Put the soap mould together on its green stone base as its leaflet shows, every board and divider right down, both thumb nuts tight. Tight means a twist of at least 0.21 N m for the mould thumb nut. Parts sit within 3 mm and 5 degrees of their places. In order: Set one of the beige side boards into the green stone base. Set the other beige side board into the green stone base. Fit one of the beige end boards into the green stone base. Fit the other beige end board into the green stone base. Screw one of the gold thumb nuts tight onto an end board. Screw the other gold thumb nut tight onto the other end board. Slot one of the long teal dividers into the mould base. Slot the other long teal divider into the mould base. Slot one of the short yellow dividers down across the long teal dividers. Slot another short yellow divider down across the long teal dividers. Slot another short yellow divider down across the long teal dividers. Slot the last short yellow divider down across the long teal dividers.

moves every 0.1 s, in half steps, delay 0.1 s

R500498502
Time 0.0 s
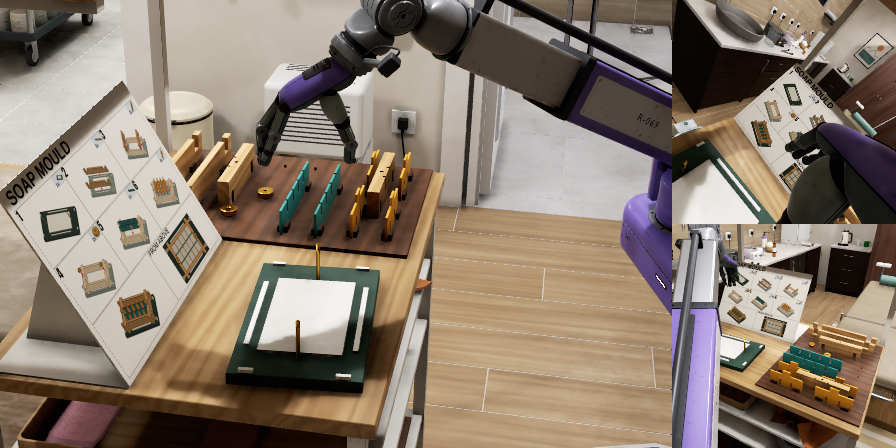C527 R492648592500600500401500488093t515490622i521603619m504605623r487605619l472601598e539609609

hold
Ri501500500r500493502l500498501
R503498503i502500500m501500500r500464501l501481507
Rm502500500r501442485l504457503
Rm502500500r503439464l509440482
Ri501500500r504462462l509452467
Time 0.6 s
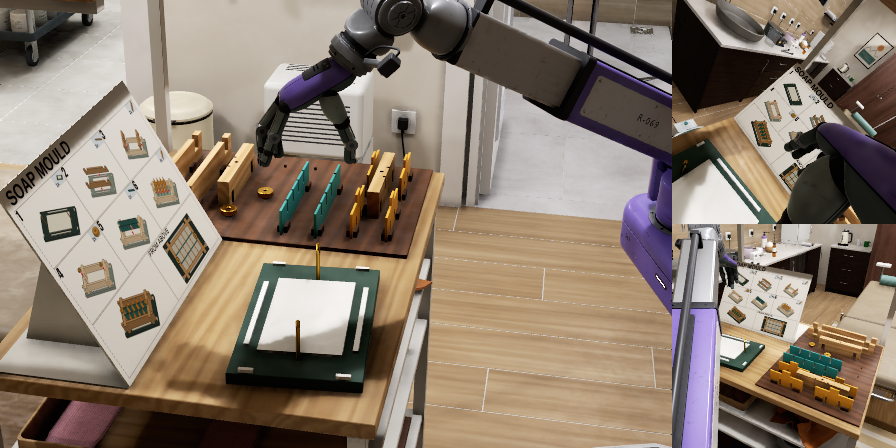C527 R492648592500600500401500488093t515490622i523603619m505605623r487558615l474570605e539609609

Rr503484472
Rr501497490l502495487
Rr500499497l502499498
Rr500499498l501499498
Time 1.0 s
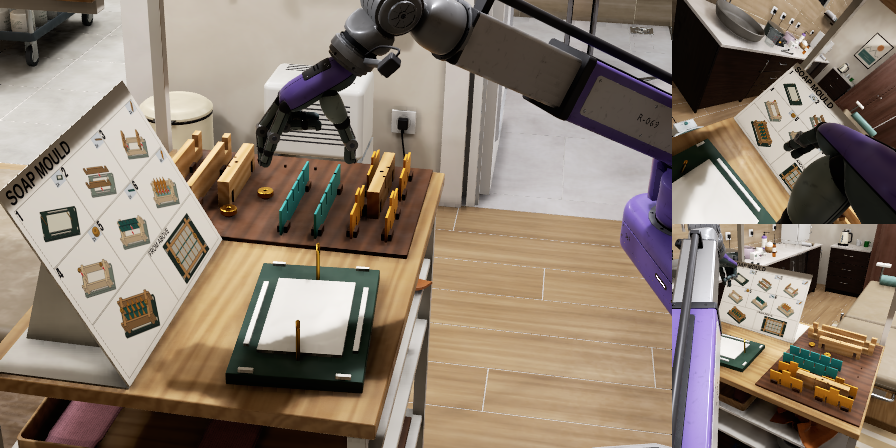C527 R492648592500600500401500488093t515490622i524603619m506605623r491532581l481533574e539609609

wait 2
Rl501500498e500498500
R501500504r500500499e500498502
Re500498502
Rr500500499e502498502
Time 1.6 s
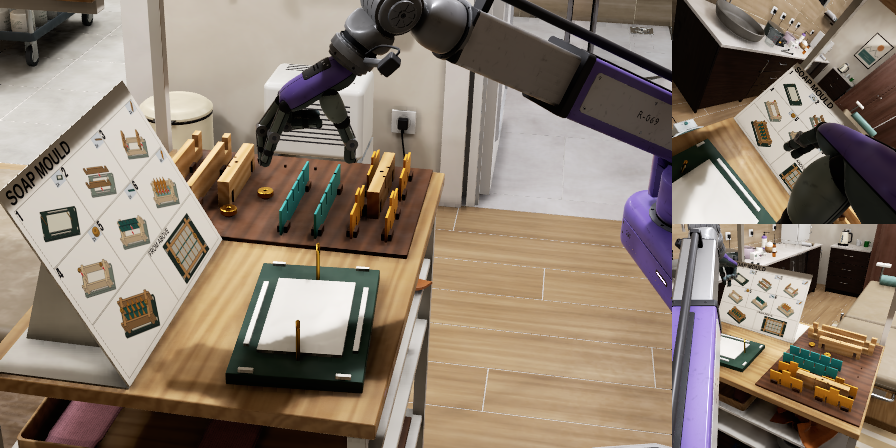C527 R492649592500600500401500488093t515490622i524603619m506605623r491531579l482533571e539609609

R502498502e502496500
Re502496500
Re502496500
Re502496500
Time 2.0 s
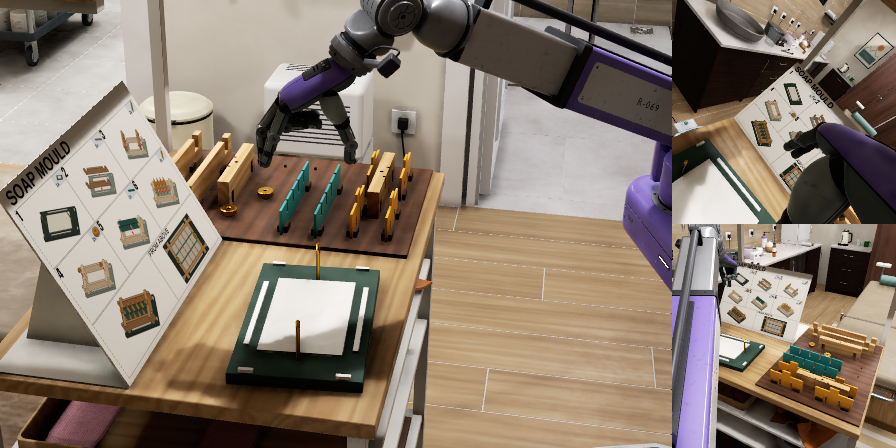C527 R492649592500600500401500488093t515490622i524603619m506605623r491531579l482533570e540608609

Re502494502
Re500496502
Re500496502
Re502494502
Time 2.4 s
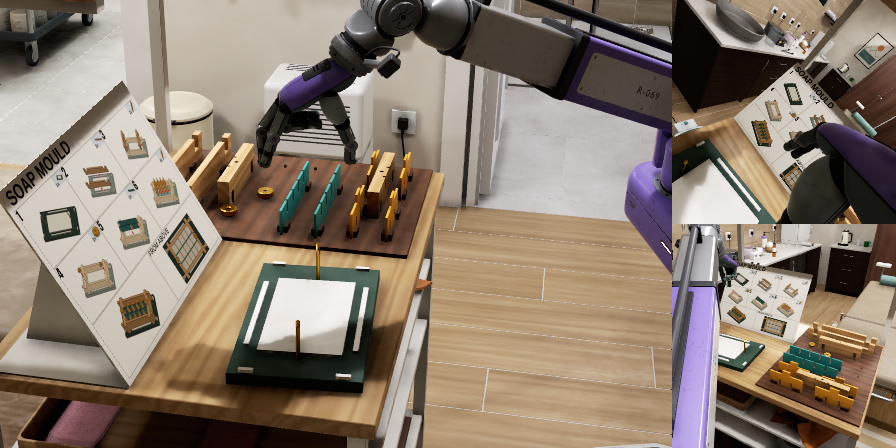C527 R492649592500600500401500488093t515490622i524603619m506605623r491531579l482533570e540607609

Re500496502
Re502494502
Re502492502
Re502494502
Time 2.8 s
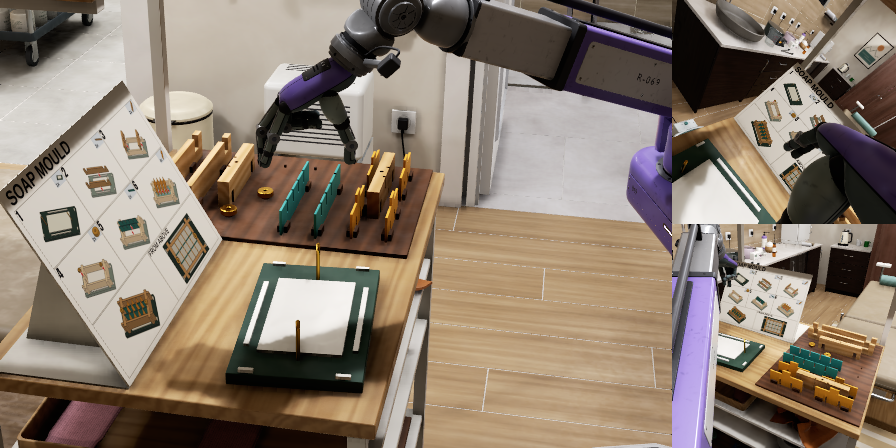C527 R492649592500600500401500488093t515490622i524603619m506605623r491531579l482533570e540606610

Re502494500
Re502494500
Re502492502
Re502492502
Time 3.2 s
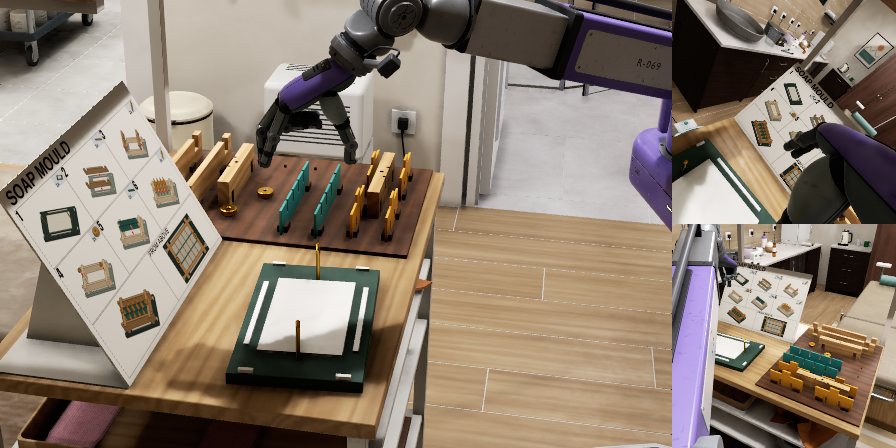C527 R492649592500600500401500488093t515490622i524603619m506605623r491531579l482533570e541605610

hold
R501496504e502494500
hold
Re500494502
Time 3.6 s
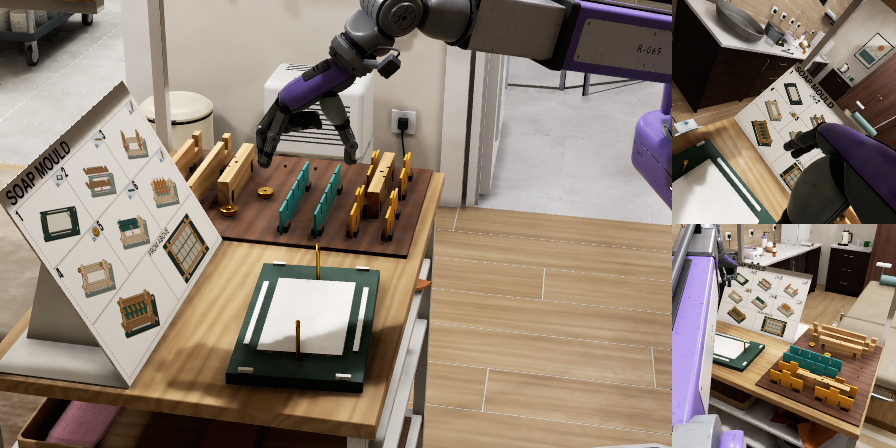C527 R492649592500600500401500488093t515490622i524603619m506605623r491531579l482533570e541604610

hold
hold
hold
R494490518t500502500i500499501m500498500
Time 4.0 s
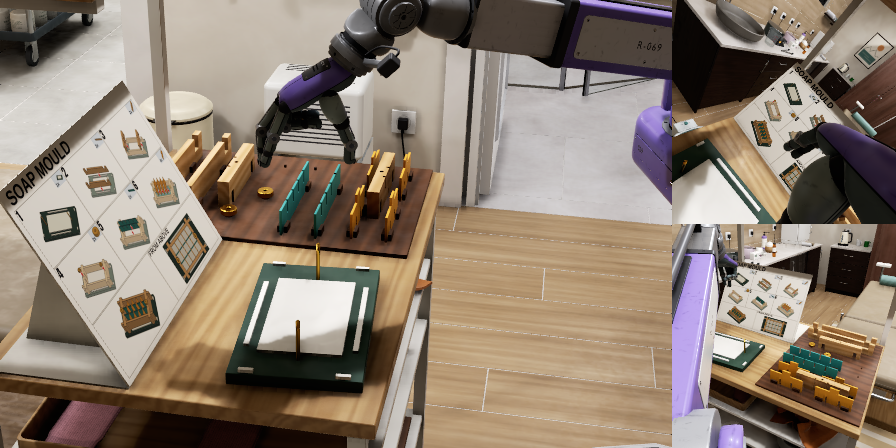C527 R492649592500600500401500488093t515490622i524603619m506605623r491531579l482533570e541604610

R483486536500502500500t500506500i500496502m500494500
R467484566500506500500t500509500i500493502m500491500
R454488590500508500500t500510500i500490503m500490500
R445490608498510500500t500511500i500490502m500489500
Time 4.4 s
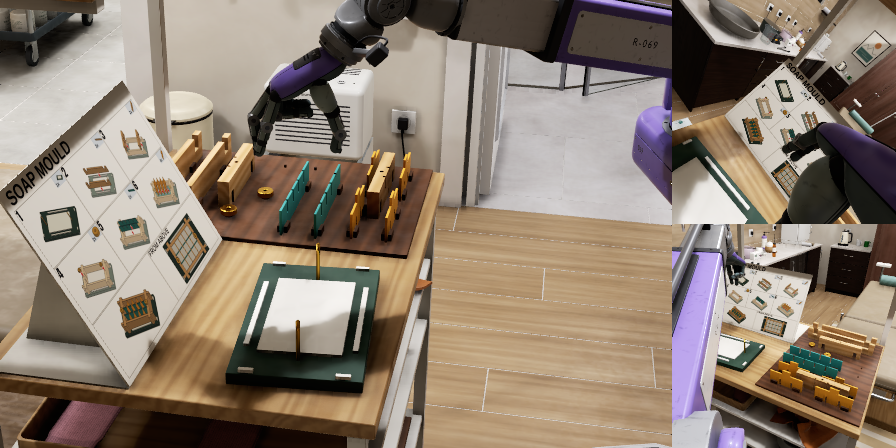C527 R485646605501600500400501492079t515500622i524594622m506595623r491531579l482533570e536602618

R441492615500510500500t500511500i500491502m500489500
R439494617500510502500t500511500i500492501m500489500
R438496620500510502500t500508500i500491500m500489500
R438496620500510502500t500506500i500490500m500489500
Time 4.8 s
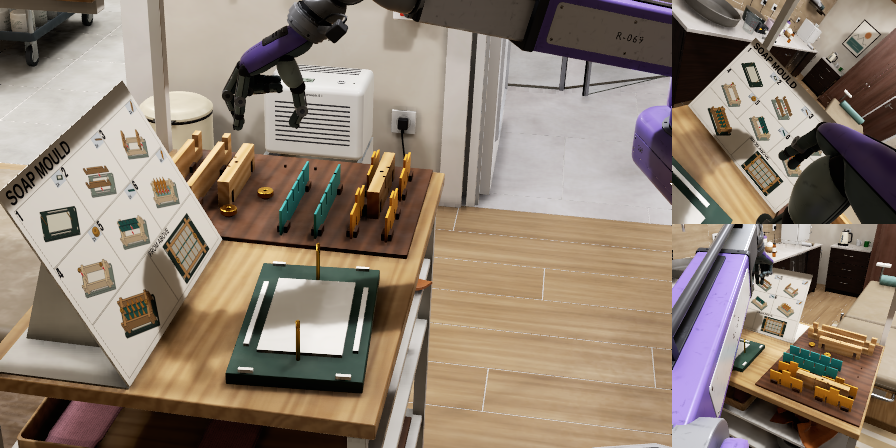C527 R474646624500600500400500498057t515512622i524584623m506582623r491531579l482533570e526601634

R439496619500510500500t500505500i500490500m500489500
R439496617502510500500t500505500i500490500m500489500
R439498617500508502500t500506500i500492500m500495500
R439500617500510502500t500507500i500495500m500496500
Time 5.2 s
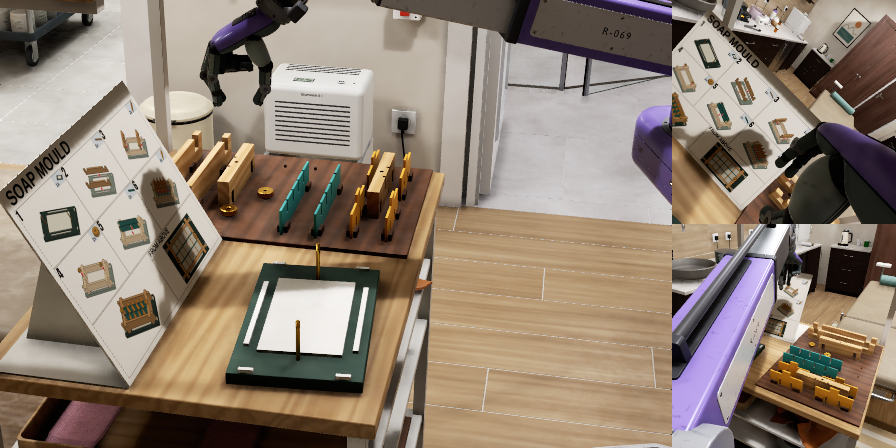C527 R460646649500600499400500504036t515519622i524571623m506570623r491531579l482533570e514601651

R439504619500510502500t500507500i500496500
R438512620502510500500t500500499i500496499m500497499r500500499
R439520615502510502500t501512496i499491498m500492497r500499497l501499498
R440528613500510502500t500503500i500499500m501500500r500500499l501500500
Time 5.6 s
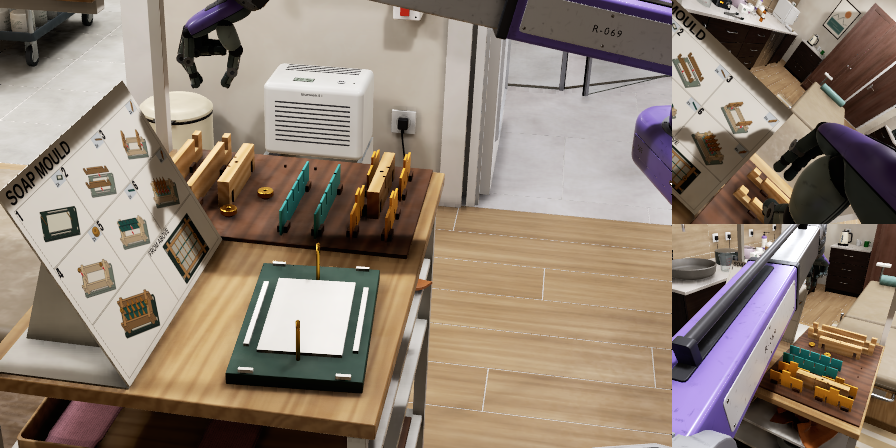C527 R448649671500600500401500511021t516527620i523564622m506564621r491531578l482532569e502602669

R444536610500510502500t500504499i500501500m500499500
R445552606500508500500t501511497i499496499m500496499r500500497l501500498
R448564601500508502500t499498501i500503501m500502501r500501500l500500501
R455582587500508502500t500504500i500499500m500499500r500500499l501500500
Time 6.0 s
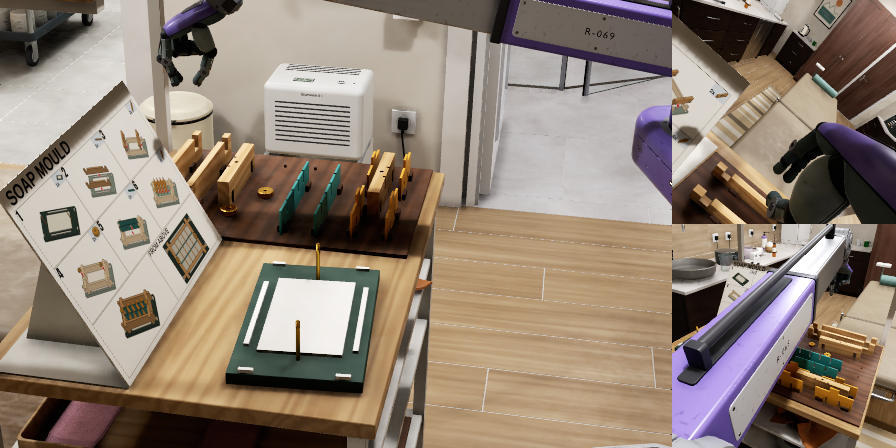C527 R437659691500600499401500516018t516532620i523565623m506564622r491531577l482532569e491610685

R462594573t499494502i501504501m500505501r500500501l500500502
R471608557502504500500
R480610541502504500500
R489598525t500498501
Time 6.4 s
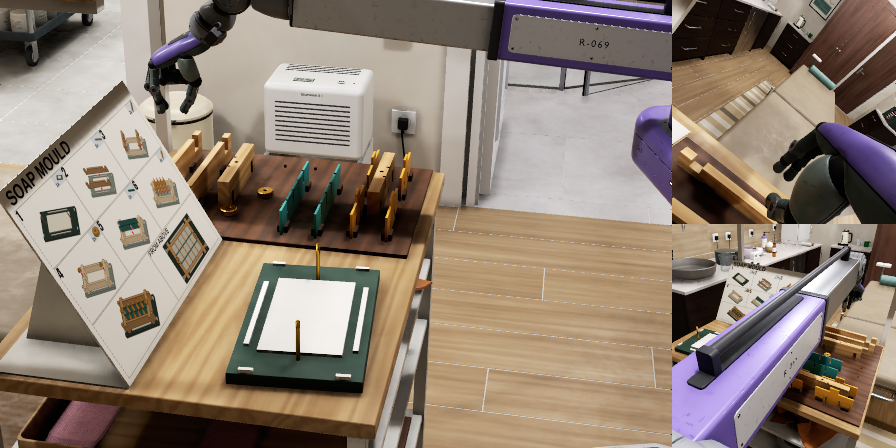C527 R432677701501600500402501519024t515528621i524567623m506568623r491531578l482532570e484627694

R497578513500502502500
R499554504
R502538502
R502518500
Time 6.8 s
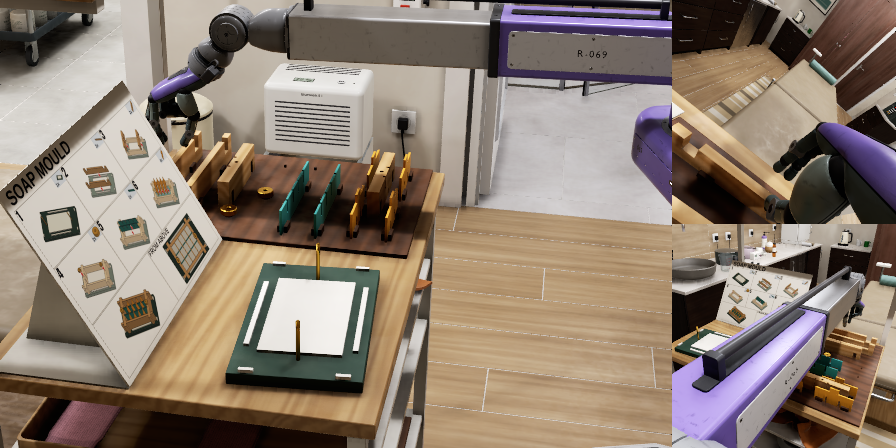C527 R431690702500600500402500520025t515527622i524568623m506568623r491531578l482532570e484638696

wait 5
R502496500
hold
hold
R502496502
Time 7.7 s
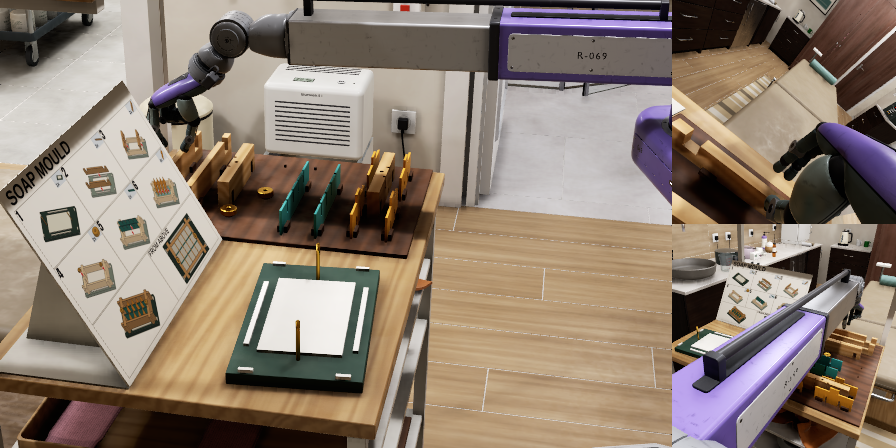C527 R431690702500600500402500520025t515527622i524568623m506568623r491531578l482532570e484639696

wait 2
R504510499
R503524497
R503538497
R502538500
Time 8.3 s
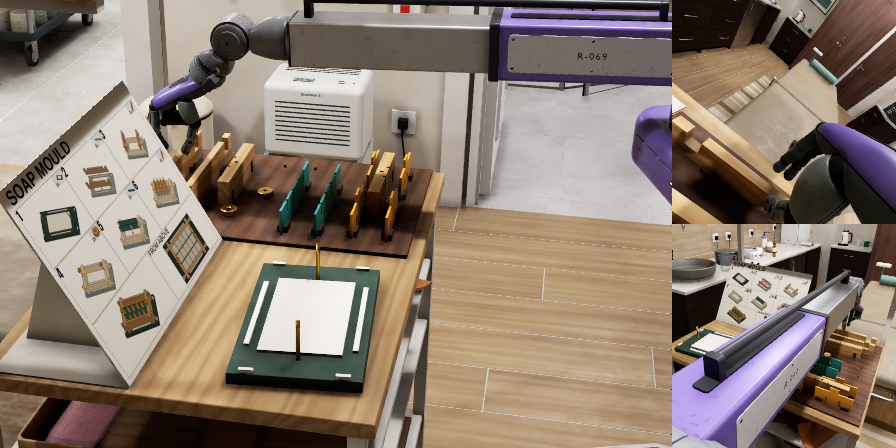C527 R431694702500600500402500520025t515527622i524568623m506568623r491531578l482532570e484643695

R502534500
R502526502
hold
R502504502
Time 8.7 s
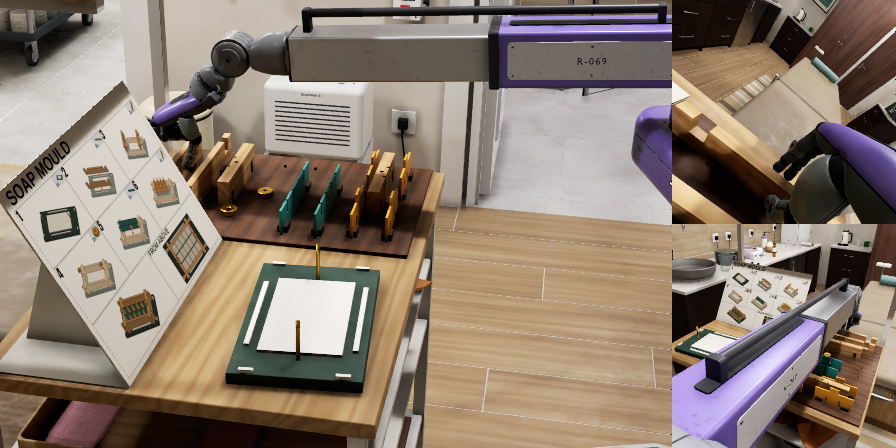C527 R431700702500600500402500520025t515527622i524568623m506568623r491531578l482532570e484648696

R502498500
hold
hold
Rt500507501i498497500m498497501
Ri498493499m498495499
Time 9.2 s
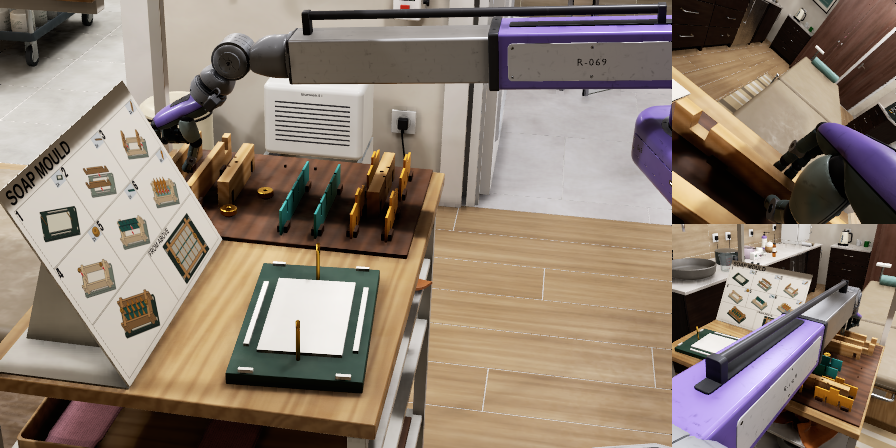C527 R431700702500600500402500520024t515528622i523567623m506567623r491531578l482532570e484648695

Rt501508500m499494498
Rt501507499i499493498m499493497
Ri499493498
Rt501505499i499493498m500495499
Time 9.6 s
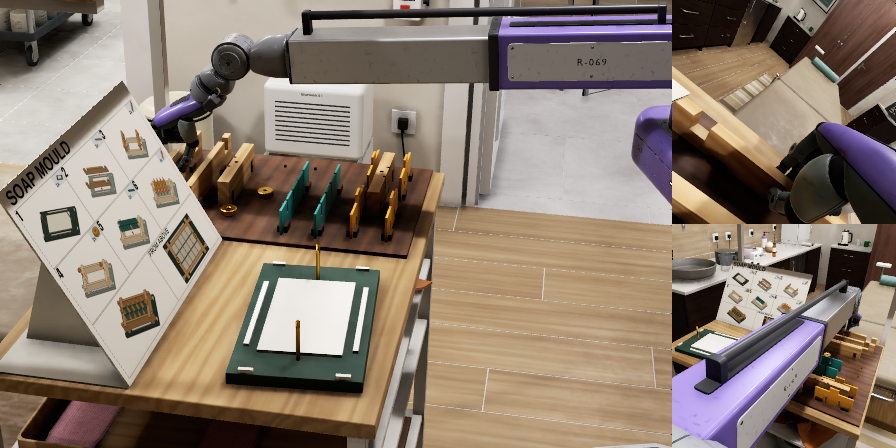C527 R431700702500600500402500520009t516535623i522559622m504560621r491531578l482532570e484648695

Rt501508498
Rt501510497i500494498
Rt501511497m500497499
Rt500512497
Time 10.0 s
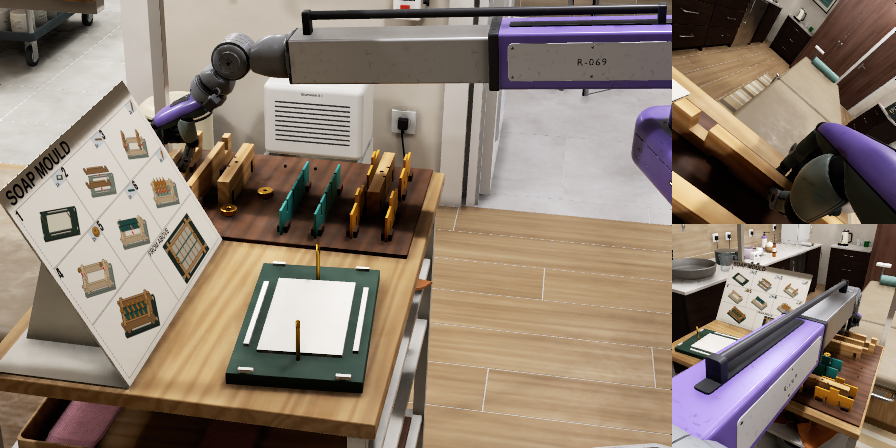C527 R431700702500600500402500520008t516536623i522558621m504559621r491531578l482532570e484648695

Rt500513496
hold
hold
R502484500
R502468500
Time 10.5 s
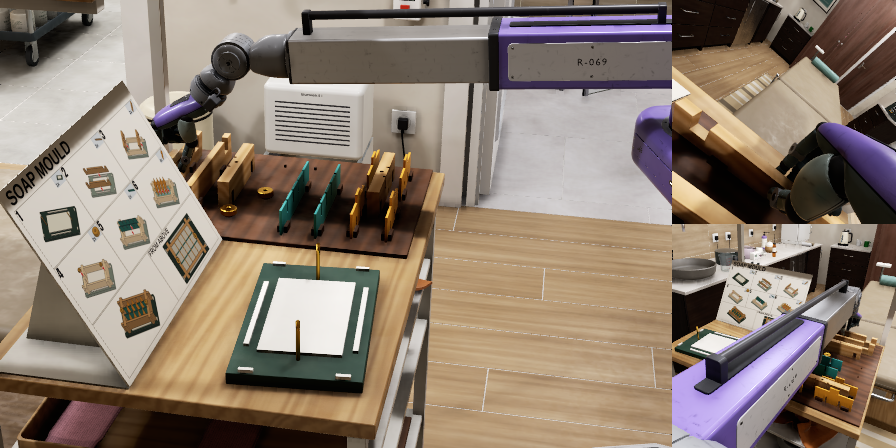C527 R431699702500600500402500520008t515536623i522559621m504559621r491531578l482532570e484647695

R508442498
R520426498
R553424491
R586434482500498500500
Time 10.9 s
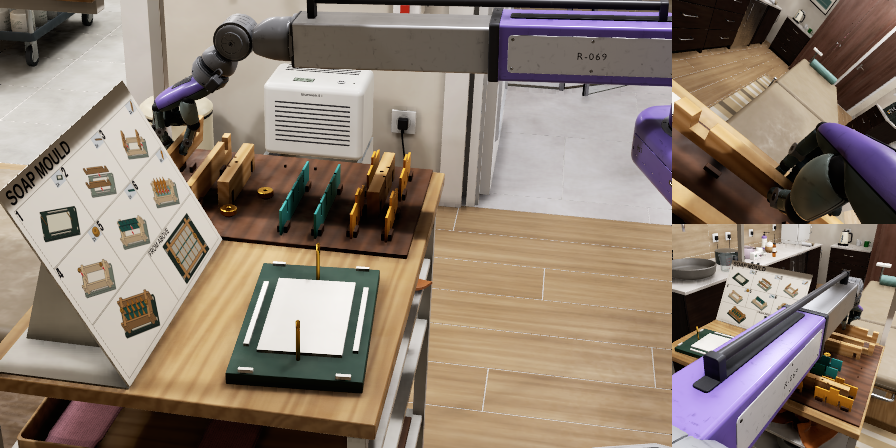C527 R435688701500600500402500520008t515536623i522559621m504559621r491531578l482532570e488637695

R611460466
R614480449500498498500
R602496423500498498500
R583498401500496498500
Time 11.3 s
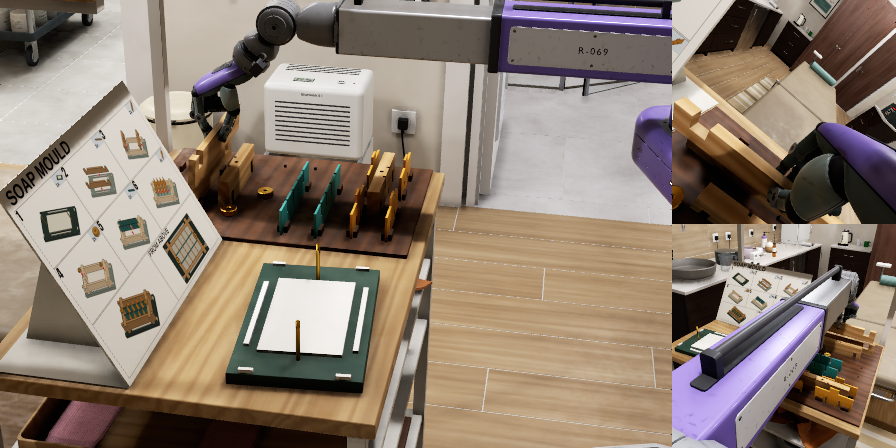C527 R457683690500600500402500518008t515536623i522559621m504559621r491531578l482532570e508633687

R563500382
R549500373499498496500
R538498369499498496500
R532498371
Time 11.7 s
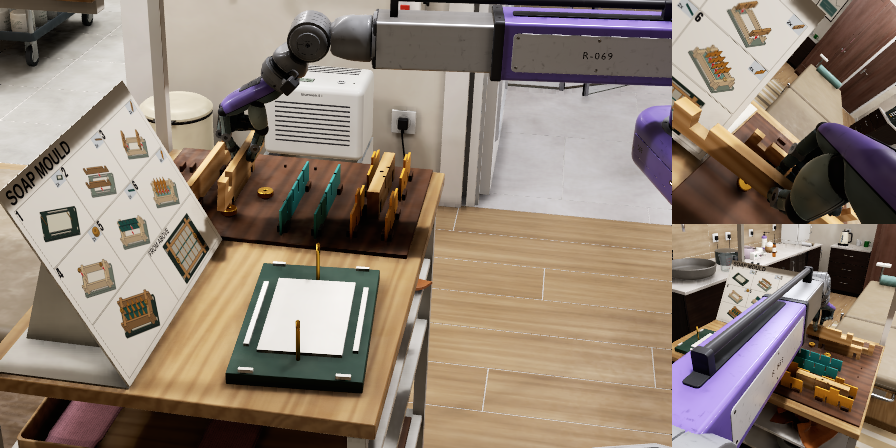C527 R465683669501600500401501517008t515536623i522559621m504559621r491531578l482532570e518633667

R526498372498496498500
R523498368498496498500
R521498367
R519498367500498498500
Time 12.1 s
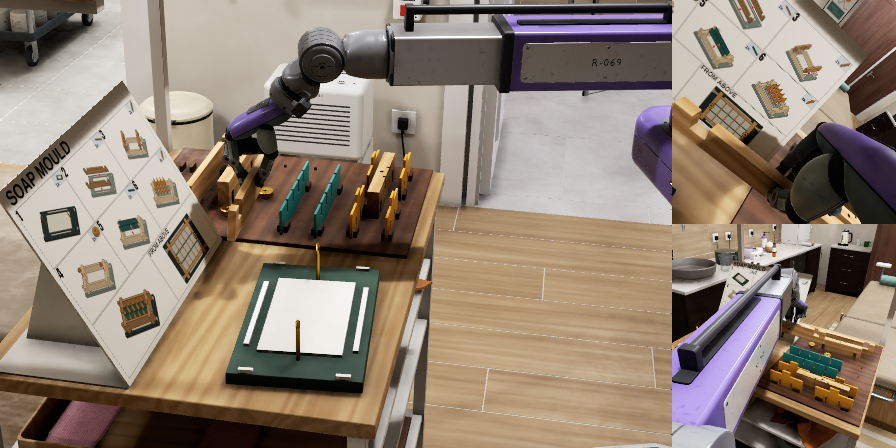C527 R470683644502600500401502515008t515536623i522559621m504559621r491531578l482532570e522632647

R517498370500496498500
R517498368
R517500368498496498500
R517504368
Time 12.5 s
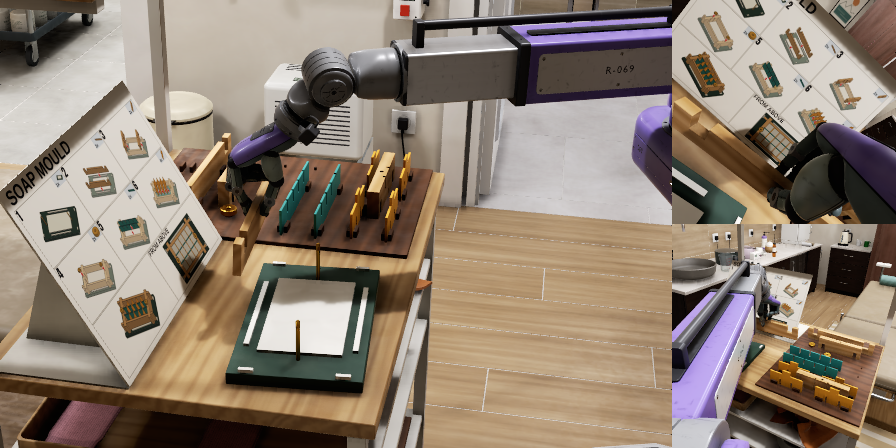C527 R473684619503600500401503513008t515536623i522559621m504559621r491531578l482532570e524632626

R518508372498498498500
R517512378497498497500
R513518397
R510522422498498498500
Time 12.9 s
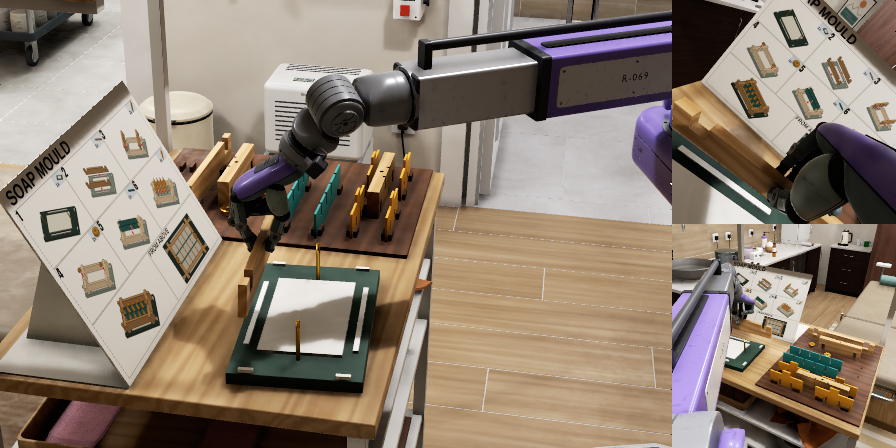C527 R476687594505600499401505512008t515536623i522559621m504559621r491531578l482532570e525634607

R507526458500498500500
R504524483
R502516498
hold
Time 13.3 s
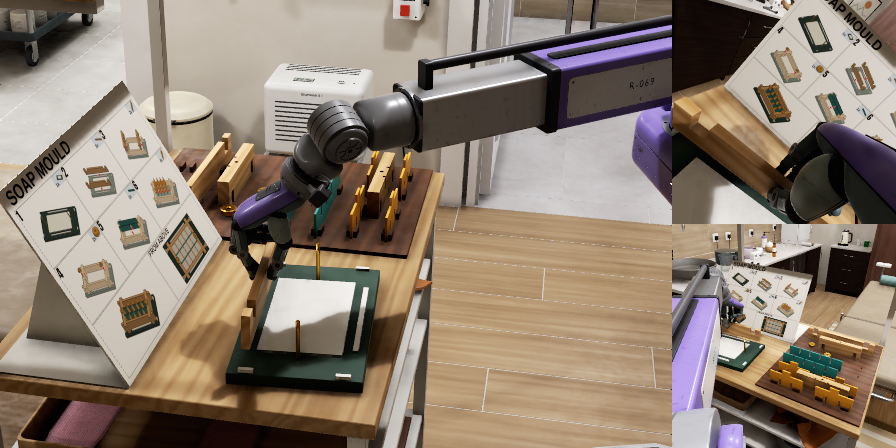C527 R477691590505600500401505511008t515536623i522559621m504559621r491531578l482532570e525639602

hold
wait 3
R501496506
hold
hold
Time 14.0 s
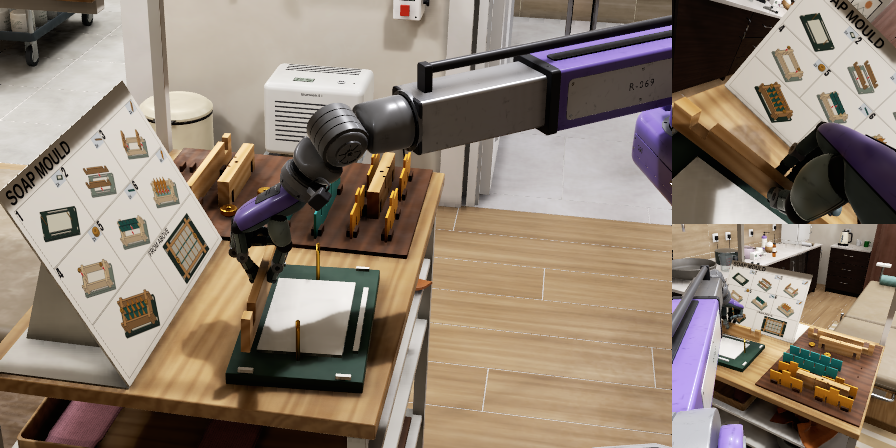C527 R477691590505600500401505511008t515536623i522559621m504559621r491531578l482532570e525639602

hold
R502504500501500496500
R502512500503502493500
R500520500501502494500
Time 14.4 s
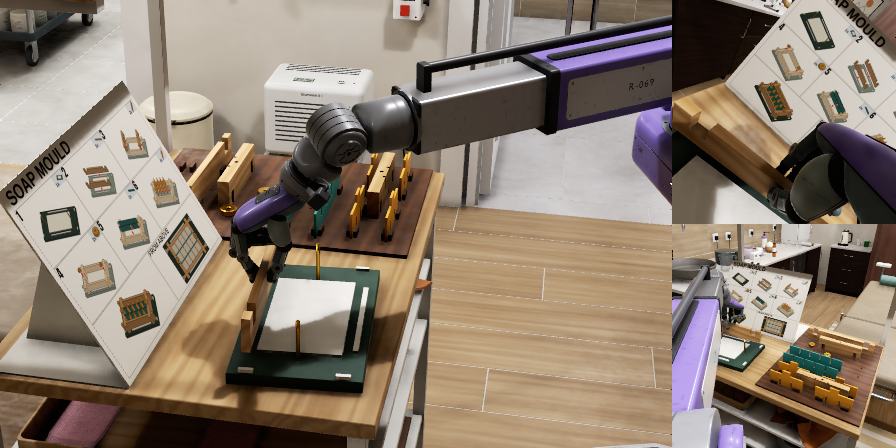C527 R477693590508600501401507512008t515536623i522559621m504559621r491531578l482532570e524639601

R500520502
R500516502
R502512502
R502510502
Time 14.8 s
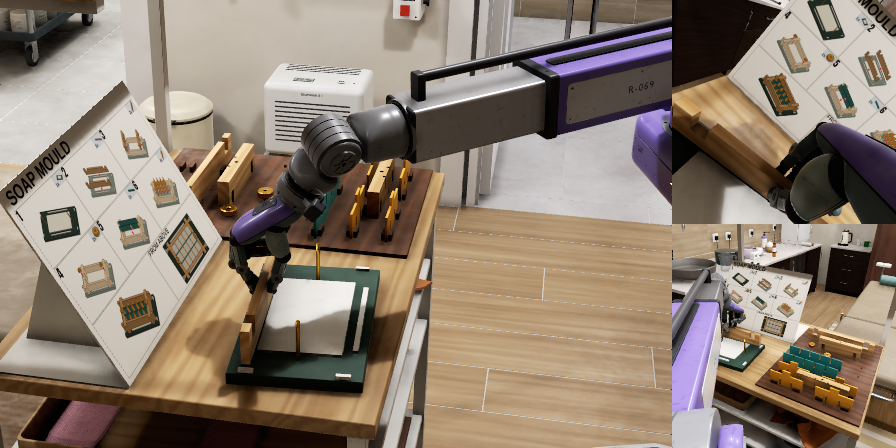C527 R476696589508600500401508512008t515536623i522559621m504559621r491531578l482532570e523642601

R503510503
hold
hold
hold
Rt499501499i500497499m500498499
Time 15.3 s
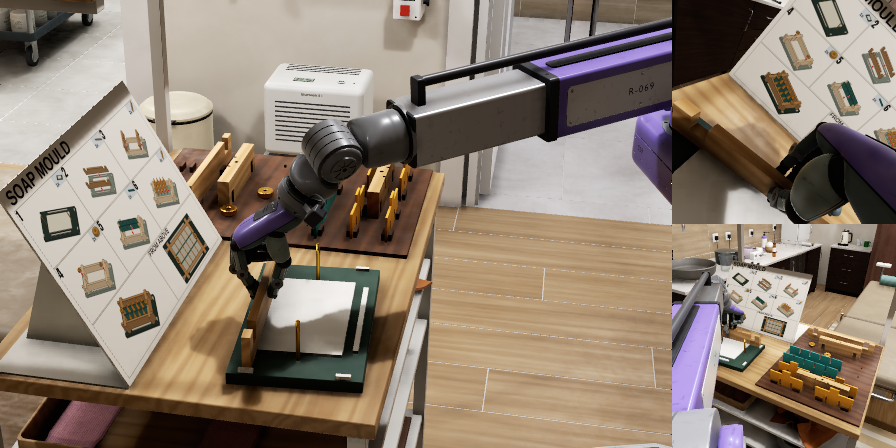C527 R477698589508600500401508512007t515536623i522559621m504559621r491531578l482532570e523643601

Rt501500500i500501500m500501500
Rt500499500
hold
R500496502i500501500m500501500
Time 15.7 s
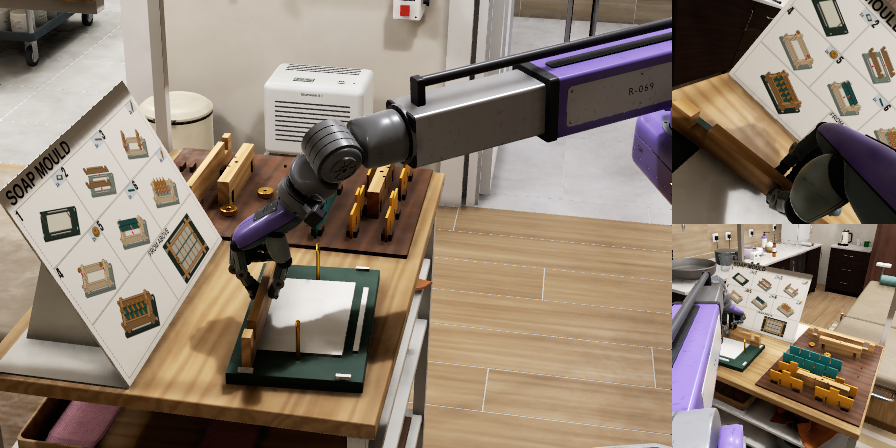C527 R477698590508600500401508512011t516535624i522560621m504560621r491531578l482532570e523644601

R500492502t500499500i500501500m500502500
R502480502t500495499i500505500m500505500
R501468506t500492499i501510501m501508501
R497458523i501510501
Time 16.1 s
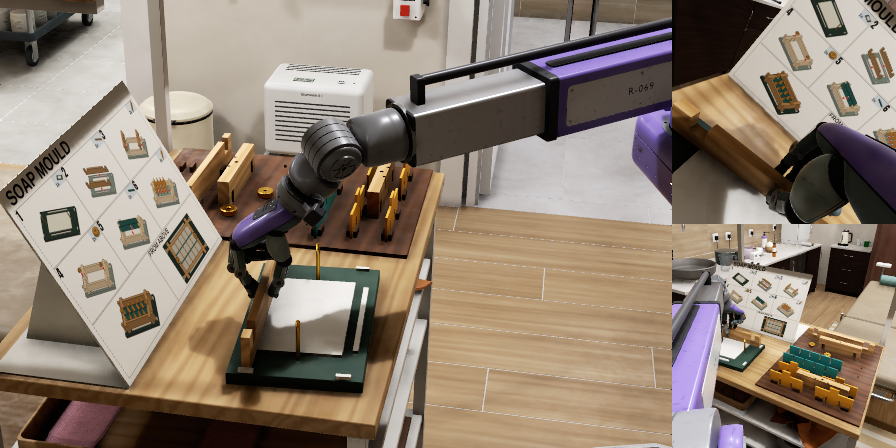C527 R477695590508600500401508512020t515530623i522565622m504565621r491531578l482532570e523641601

R490454547i501506501m502503501
R479462582500502502500
R472476608m501499501
R467486626501502504500t500500499i501499500
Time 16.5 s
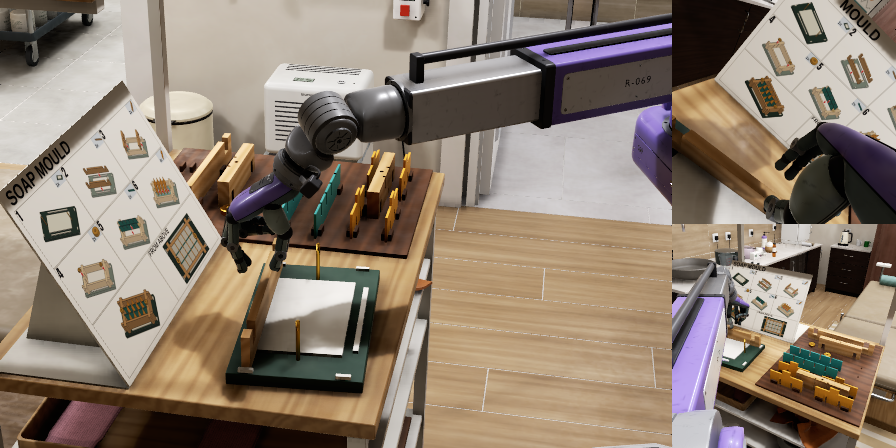C527 R474689600508600500401508513028t515527623i523571623m506569622r491531578l482532570e521636612

R466490628501502504500i501498500
R466492628501502504500i500497500
R466494630501504504500
R468496629
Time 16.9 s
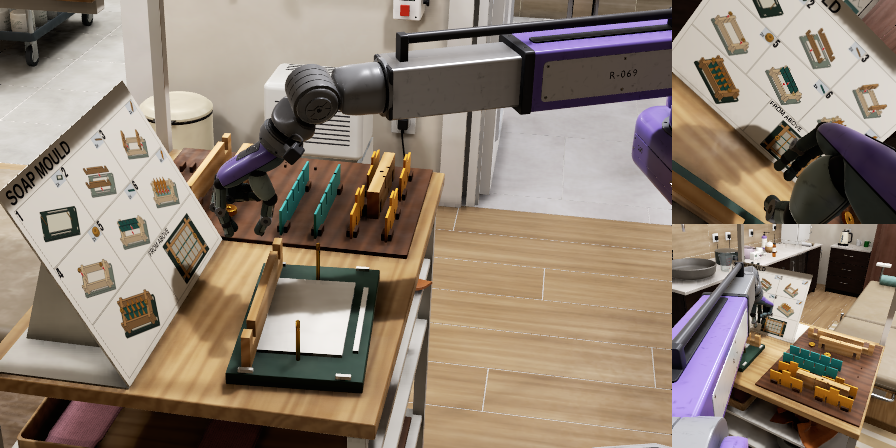C527 R466687626506600500401506514026t515527622i524569623m506568623r491531578l482532570e516635632

R466498630501504504500
R466498628
R466498628501502504500
R467498626501502504500
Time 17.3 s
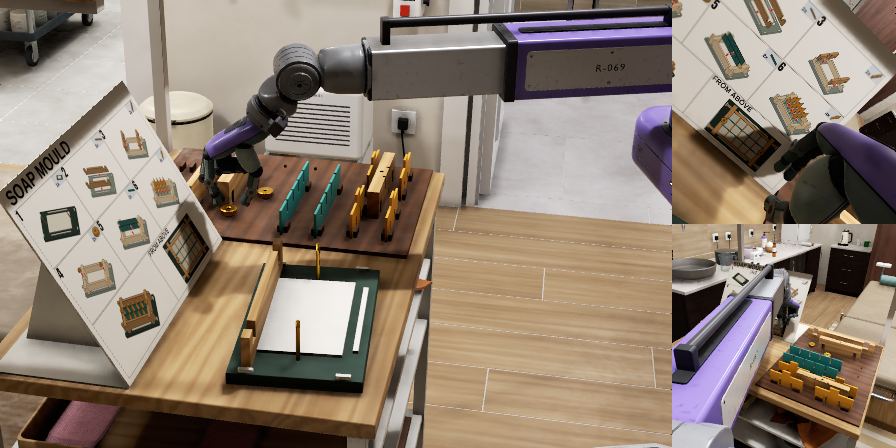C527 R460687648504600500401504516026t515527622i523568623m506568623r491531578l482532570e510635652

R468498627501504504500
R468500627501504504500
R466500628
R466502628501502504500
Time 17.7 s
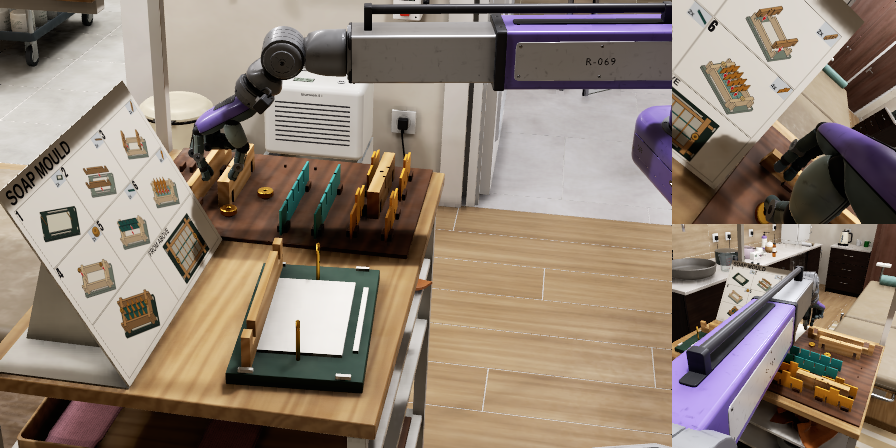C527 R453688671502600500402502517026t515527622i523568623m506568623r491531578l482532570e504636672

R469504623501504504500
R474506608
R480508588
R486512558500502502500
